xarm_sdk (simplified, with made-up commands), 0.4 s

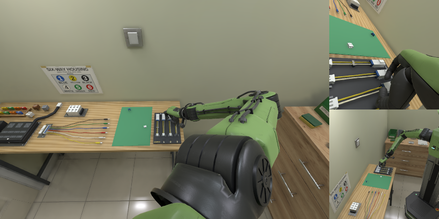R 368 -514 834, 19 -3 -98, 97 -15 19, 9, tips 17 30 106, 18 64 108, 6 44 74, -10 40 66. Head -55 48. Camera 95 -65 1517, 38 -55 -74, -82 -57 0
arm.set_servo_cartesian([367.9, -513.8, 834.0, 169.0, -0.2, 81.3])
arm.set_gripper_position(84)
arm.move_thumb(17.4, 29.5, 106.2)
arm.move_index(17.8, 64.5, 107.7)
arm.move_middle(6.4, 43.6, 74.2)
arm.move_ring(-9.9, 40.2, 65.8)
head.move(-55.0, 48.1)

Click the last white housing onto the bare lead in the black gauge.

arm.set_servo_cartesian([410.1, -477.0, 837.2, 165.4, 0.3, 65.5])
arm.set_gripper_position(86)
arm.move_thumb(17.4, 29.3, 106.3)
arm.move_middle(6.4, 43.6, 74.4)
arm.move_ring(-9.9, 39.8, 65.6)
